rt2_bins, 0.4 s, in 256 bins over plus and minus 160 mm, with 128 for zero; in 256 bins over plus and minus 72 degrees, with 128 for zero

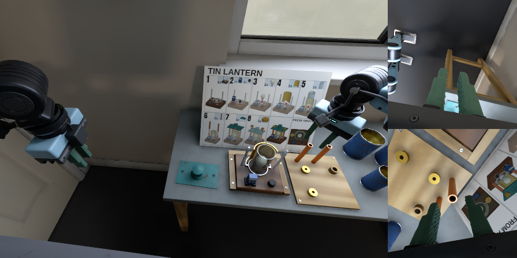R 566 -337 140, 1 0 -100, 67 74 1, 38. L 391 304 206, 0 1 -100, 100 7 0, 17. Base. Head 6 50. Camera 199 8 583, 64 7 -77, 11 -99 0

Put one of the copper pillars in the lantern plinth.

0 128 129 114 128 128 128 168 128 128 128 128 128 128 216 128 128 128 128 128
